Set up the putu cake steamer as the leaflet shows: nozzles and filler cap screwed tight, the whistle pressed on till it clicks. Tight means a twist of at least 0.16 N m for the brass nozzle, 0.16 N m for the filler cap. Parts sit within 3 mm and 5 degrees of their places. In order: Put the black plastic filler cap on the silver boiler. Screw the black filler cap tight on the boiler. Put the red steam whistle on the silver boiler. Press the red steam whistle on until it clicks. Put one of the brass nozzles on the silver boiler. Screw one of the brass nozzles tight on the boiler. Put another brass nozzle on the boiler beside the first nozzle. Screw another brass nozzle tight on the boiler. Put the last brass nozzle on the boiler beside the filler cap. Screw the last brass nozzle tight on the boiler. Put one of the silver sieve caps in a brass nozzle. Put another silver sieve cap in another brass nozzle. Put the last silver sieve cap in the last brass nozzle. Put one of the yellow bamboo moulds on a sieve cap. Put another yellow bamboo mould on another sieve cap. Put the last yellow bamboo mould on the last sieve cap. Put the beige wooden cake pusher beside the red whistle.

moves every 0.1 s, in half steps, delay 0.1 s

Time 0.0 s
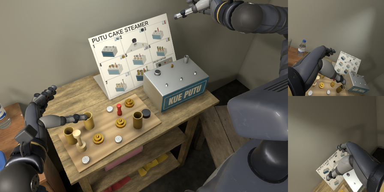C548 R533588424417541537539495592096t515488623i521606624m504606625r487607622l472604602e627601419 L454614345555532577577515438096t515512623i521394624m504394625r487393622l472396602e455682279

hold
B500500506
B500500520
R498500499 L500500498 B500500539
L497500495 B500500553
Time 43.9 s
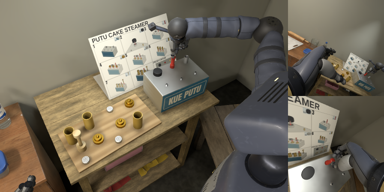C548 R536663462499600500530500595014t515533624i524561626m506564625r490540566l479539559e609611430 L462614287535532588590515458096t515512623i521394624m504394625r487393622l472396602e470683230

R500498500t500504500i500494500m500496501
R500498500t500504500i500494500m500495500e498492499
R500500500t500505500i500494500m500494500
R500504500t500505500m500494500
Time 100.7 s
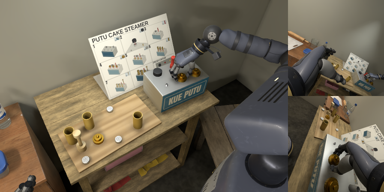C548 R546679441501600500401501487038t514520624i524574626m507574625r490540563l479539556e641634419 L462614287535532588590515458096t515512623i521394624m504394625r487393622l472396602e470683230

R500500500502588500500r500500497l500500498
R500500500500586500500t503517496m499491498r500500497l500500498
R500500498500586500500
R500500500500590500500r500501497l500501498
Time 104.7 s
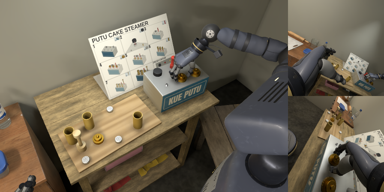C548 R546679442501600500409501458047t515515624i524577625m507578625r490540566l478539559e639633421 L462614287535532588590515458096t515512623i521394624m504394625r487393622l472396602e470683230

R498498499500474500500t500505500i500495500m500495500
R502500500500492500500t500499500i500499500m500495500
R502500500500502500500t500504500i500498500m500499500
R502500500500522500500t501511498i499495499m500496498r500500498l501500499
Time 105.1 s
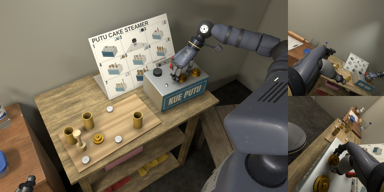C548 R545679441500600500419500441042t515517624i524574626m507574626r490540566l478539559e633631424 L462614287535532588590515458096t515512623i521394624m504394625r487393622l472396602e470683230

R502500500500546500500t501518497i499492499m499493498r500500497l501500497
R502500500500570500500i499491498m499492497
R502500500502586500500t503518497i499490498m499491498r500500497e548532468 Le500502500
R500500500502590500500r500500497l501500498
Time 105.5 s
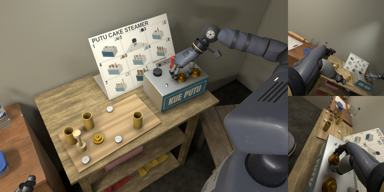C548 R546679441501600500402501478038t514520624i524574626m506574625r490540563l479539557e639634420 L462614287535532588590515458096t515512623i521394624m504394625r487393622l472396602e470683230

R500500500500588502500t503516497i499489498l501501498
R500500500500588502500r500500497l500500498
R500500500500588500500l500500498
R500500500500588500500r500501497l500500498
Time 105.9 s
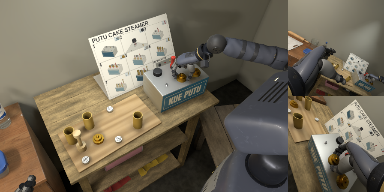C548 R546679441500600500410500544038t514520624i524574625m506573625r490540560l479540554e646638416 L462614287535532588590515458096t515512623i521394624m504394625r487393622l472396602e470683230

R500500500500592500500
R500500500500596500500
R500500500500598500500r500501498l500501499
R500500500500600500500e410448546 Le500500500
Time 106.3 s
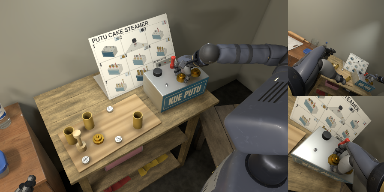C548 R546679441500600500460500592038t515520624i524574625m506573625r490541558l479540552e639633421 L462614287535532588590515458096t515512623i521394624m504394625r487393622l472396602e470683230

R500500500500602500500
R500500500500602498500t503517496r499501499l500501499
R498500500498600499500e401460526
R500500500500600498500
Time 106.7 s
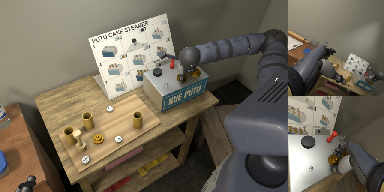C548 R546679441499600500534500594038t515520624i524573625m506572625r490542556l478541551e619623429 L462614287535532588590515458096t515512623i521394624m504394625r487393622l472396602e470683230

R500500500500600498500
R500500500498588499500t502512498i499494499m500495499e439476504
R500500500500554500500t500503500i500499500m500499500
R500500500500522500500t500499500i500501500m500501500
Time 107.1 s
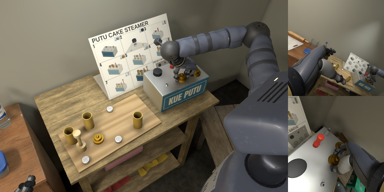C548 R546679441500600500585500552039t514519624i524573625m506572625r490542556l478542551e602618432 L461614287535532588590515458096t515512623i521394624m504394625r487393622l472396602e470683230

R500500500t500498500i500502500m500502500
R500500500500496500500t500497500i500503500m500503500
R500500500500474500500t500497500i500503500m500503500
R500500500500448500500m500503500r500500501l500500501
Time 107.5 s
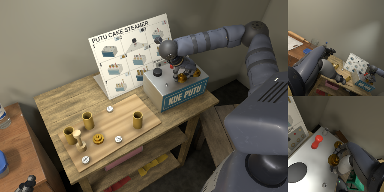C548 R545679441500600500586500551044t514516624i524576626m506575626r490542556l478542551e601617432 L462614287535532588590515458096t515512623i521394624m504394625r487393622l472396602e470683230

R500500500500424500500t501499500r500500503l500498504e550502494
R502500500500408500500t501500500r500499504l500499503
R502498500498402500500m501501500r500498507l501498505
R500498500500400500500r500500504l500500503
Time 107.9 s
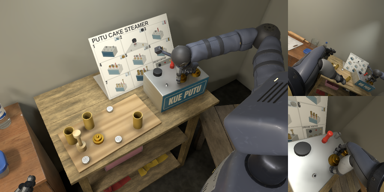C548 R545679441500600499541500591048t515515624i524577626m506578626r490541559l478540554e611619431 L462614287535532588590515458096t515512623i521394624m504394625r487393622l472396602e470683230

R500500500500400500500t500501500r500500504l500500503
R502500500500400500500r500500502l500500502
R502500500500400502500r500499503
R500500500500402502500l501500501
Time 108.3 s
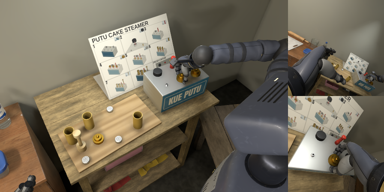C548 R545679441501600500467501594047t515516624i524577626m507578626r490541564l478540558e632629424 L462614287535532588589515458096t515512623i521394624m504394625r487393622l472396602e469683230

R500500500500406500500l501500501
R500500500498408500500
R500500502498412500500
R500500502499414502500l500499501
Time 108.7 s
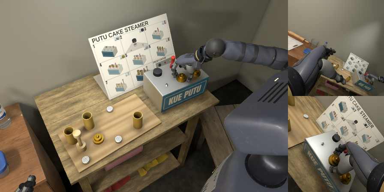C548 R546679441501600500413501549047t515516624i524577626m507578626r490540566l479540559e645637416 L462614287535532588590515458096t515512623i521394624m504394625r487393622l472396602e469683230

R500500502499412502500
R500500502500410500500
R500500500500406500500
R498500499500402500500
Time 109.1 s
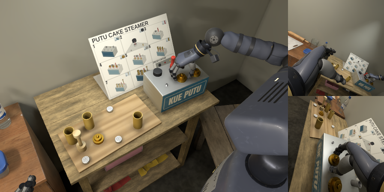C548 R546679441501600500401501484047t515516624i524577626m507578626r490540566l478539560e643636418 L462614287535532588590516458096t515512623i521394624m504394625r487393622l472396602e469683230

R498500499500422502500t500505500i500495500m500494500
R498500500500460502500
R502498500500486500500t500505500i500494500m500494500
Rt500500499i499499500m500499500
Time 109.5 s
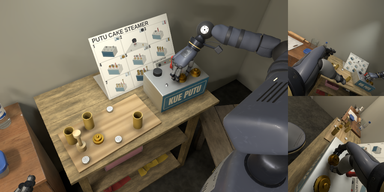C548 R545679441500600500419500442041t515518625i524575626m507574626r490540566l478539560e634631424 L461614287535532588590515458096t515512623i521394624m504394625r487393622l472396602e470683230

Rt501506499i499496499m500496498r500500499l501500499
Rt501513497i499493498m500493497r500500497l501500497
Rt501518497i499490498m500491497
R502500500500512500500r500500497
R500500500500534500500r500500497l501501497
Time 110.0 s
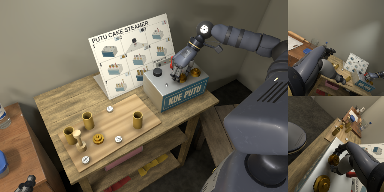C548 R545679441500600500419500441039t515519624i524573625m506573625r490540564l479539557e633631424 L462614287535532588590515458096t515512623i521394624m504394625r487393622l472396602e470683230

R500500500500558500500t502516497m500491497
R502500500500578500500r500500497
R502500500500588500500r500501497l500500498
R500500500500590500500
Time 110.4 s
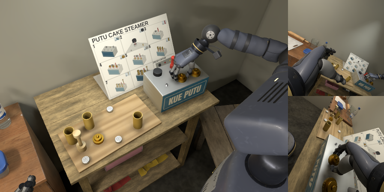C548 R545679441501600500402501478038t514520624i524573625m507573625r490540561l479540555e641634419 L462614287535532588590515458096t515512623i521394624m504394625r487393622l472396602e469683230

R500500500500588500500t503516497r500501497l500500498
R502500500500588500500
R502500500500588500500
R500500500500590500500r500501499l500501499
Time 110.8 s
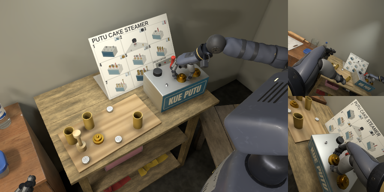C548 R545680441501600499410501544038t515520624i524573625m507573625r490541557l479540552e646636416 L462614287535532588590515458096t515512623i521394624m504394625r487393622l472396602e469683230

R500500498500594500500
R500500500502596500500
R500500500500598498500r499501499l500501499e417466547 Le500500500
R500500500500600498500
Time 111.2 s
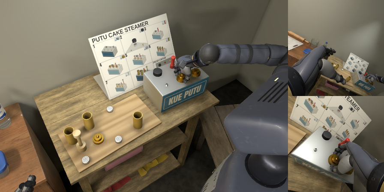C548 R546680441500600499460500591038t515520624i524573625m507573625r490542557l478541551e637633422 L462614287535532588590515458096t515512623i521394624m504394625r487393622l472396602e469683230

R500500500500602498500
R500500500500602498500
R500500500500600498500e403472524
R500500500500600498500e409462514
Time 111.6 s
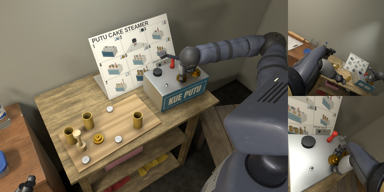C548 R546680441499600499534501594038t515520624i524573625m507573625r490542556l478542551e617626430 L462614287535532588590515458096t515512623i521394624m504394625r487393622l472396602e469683230

R500500500499600496500t502515497i499492498m500492498r500501500e421454507
R500500500500574498500t501507499i499496499m500497499e447464501
R500498500500536498500t500499500i500501500m500501500r500499500
R500498500498512499500t501498500i500502500m500502500r500499500
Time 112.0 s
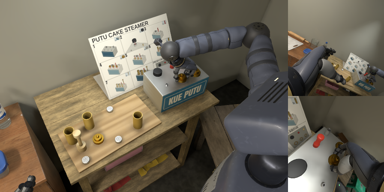C548 R545680441499600501585500552039t514520624i524573625m507573625r490543556l478542551e602618432 L461614287535532588590515458096t515512623i521394624m504394625r487393622l472396602e470683230

Rt501497500i500503500m500503500
R500500500500484500500t501497500i500503500
R500500500500460500500m500502500
R502500500498436500500t500499500r500500503l500499503
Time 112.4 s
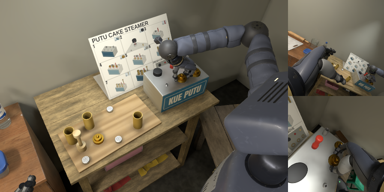C548 R545680442500600500585500552045t515516624i524576625m507576625r490542556l478542551e601618432 L462614287535532588590515458096t515512623i521394624m504394625r487393622l472396602e469683230

R502500500500414500500r500499503
R502500500500404500500i499501500r500499507l501498506e579516487
R501500498500402500500l501499503
R500500498500400500500
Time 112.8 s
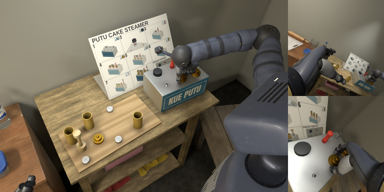C548 R546680442500600499541501591047t515515624i524578625m507577625r490541560l478540554e614620430 L462614287535532588589515458096t515512623i521394624m504394625r487393622l472396602e469683230

R500500500500400500500r500500502l500500502
R502500500500402500500r500500502
R502500500500402500500r500500502
R500500500500402502500l501500502
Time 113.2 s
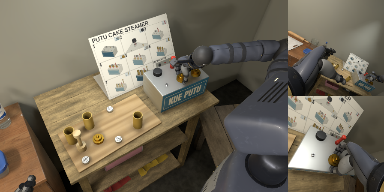C548 R545680441501600500467501594048t515515624i523578625m507577625r490541564l478539557e635631423 L462614287535532588589515458096t515512623i521394624m504394625r487393622l472396602e469683230

R500500502499406502500
R500500502498410500500r500499501
R500500502498412500500
R500500502498414500500
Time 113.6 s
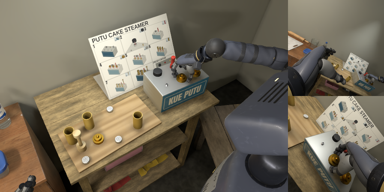C548 R546680441501600500413501549048t515515624i523578625m507577625r490541566l479539559e645638416 L462614287535532588590515458096t515512623i521394624m504394625r487393622l472396602e470683230

R500500500500412502500
R500500500500408502500
R500500500500406500500
R498500500500408500500t500504500i500496500m500496500
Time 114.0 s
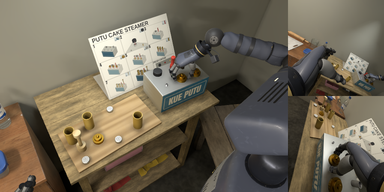C548 R546680441501600500401501484048t515515624i523578625m507577625r490540566l479539559e642635419 L462614287535532588590516458096t515512623i521394624m504394625r487393622l472396602e470683230

R498498500500438500500t500505500i500495500m500495500
R500498500500474500500m500495500
R501500498500492500500t500499500i500499500m499500500
R502500500500502500500t500506499i500498499m500497499r500500499
